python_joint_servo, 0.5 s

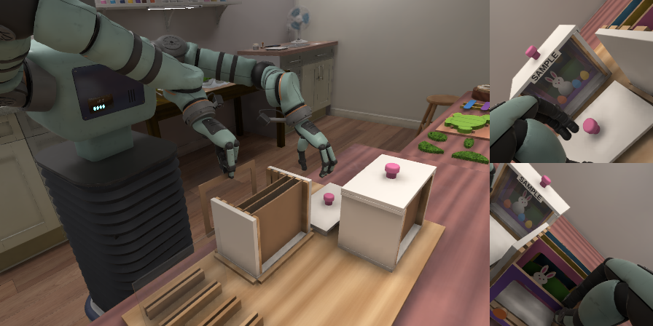R joints 122 36 -108 109 -140 85 -85, 519 -25 934, 7 -2 -100, 97 -23 8, 0, tips 13 32 105, 14 43 105, 5 37 59. L joints 67 52 -53 96 70 -82 74, 611 171 877, 0 0 -100, -99 12 0, 38, tips 13 -14 104, 18 -64 105, 4 -65 105. Torso joints 202. Base. Camera 877 -419 1207, -56 70 -43, 80 60 -7
right.servo_j([2.123, 0.626, -1.886, 1.897, -2.447, 1.490, -1.481])
right.gripper.move(0.000)
right.move_thumb(0.013, 0.032, 0.105)
right.move_index(0.014, 0.043, 0.105)
right.move_middle(0.005, 0.037, 0.059)
left.servo_j([1.173, 0.905, -0.930, 1.671, 1.227, -1.428, 1.296])
left.gripper.move(0.038)
left.move_thumb(0.013, -0.014, 0.104)
left.move_index(0.018, -0.064, 0.105)
left.move_middle(0.004, -0.065, 0.105)
torso.move(0.202)
base.move(0.000, 0.000, 0.000)

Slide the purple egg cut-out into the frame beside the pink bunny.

right.servo_j([2.265, 0.730, -1.807, 1.903, -2.275, 1.506, -1.648])
right.move_thumb(0.013, 0.037, 0.104)
left.servo_j([1.173, 0.904, -0.930, 1.670, 1.227, -1.428, 1.295])
base.move(0.000, 0.000, 0.001)
